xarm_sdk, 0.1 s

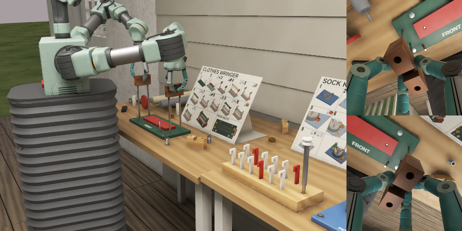R 466 -98 213, 0 7 -100, 26 -96 -6, 22, tips 0 -26 147, 11 11 143, -12 11 143. L 385 207 217, 1 1 -100, 26 -97 0, 30, tips 0 26 148, 17 -13 146, -17 -13 146. Base. Camera 6 -1634 566, 27 92 -28, 96 -29 -3
right.set_servo_cartesian([465.7, -98.0, 213.2, -176.4, -1.1, 15.0])
right.set_gripper_position(133)
right.move_thumb(0.0, -25.7, 146.7)
right.move_index(10.6, 11.2, 142.8)
right.move_middle(-11.7, 11.2, 143.0)
left.set_servo_cartesian([385.1, 206.6, 216.8, -179.9, -0.8, 15.1])
left.set_gripper_position(177)
left.move_thumb(0.0, 26.0, 147.7)
left.move_index(16.7, -12.7, 145.9)
left.move_middle(-17.2, -12.9, 145.9)
base.move(0.0, 0.0, 0.0)

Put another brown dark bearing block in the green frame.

right.set_servo_cartesian([465.7, -98.1, 200.6, -175.1, -0.9, 14.9])
right.set_gripper_position(45)
right.move_thumb(0.0, -13.6, 141.7)
right.move_index(9.1, 4.3, 140.8)
right.move_middle(-9.7, 5.1, 141.0)
left.set_servo_cartesian([384.2, 206.2, 204.1, -181.6, -0.6, 15.1])
left.set_gripper_position(153)
left.move_thumb(0.0, 21.3, 146.0)
left.move_index(16.7, -9.8, 145.5)
left.move_middle(-17.2, -10.5, 145.5)
base.move(-0.1, -0.1, 0.0)
